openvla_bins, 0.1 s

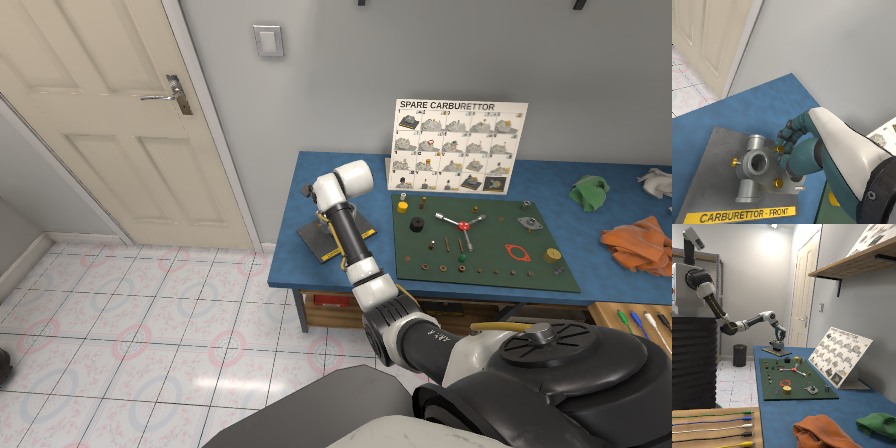R -10 -54 818, -3 61 79, -28 -76 58, 5, tips 15 36 124, 24 57 125, 5 56 124, -10 40 58, -22 41 53. Base. Head -26 49. Camera 694, 0 -65 -76

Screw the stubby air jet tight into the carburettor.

128 128 128 128 152 157 0 128 128 128 128 128 128 128 128 128 128 128 128 128 129 127 128 128 128 128 128
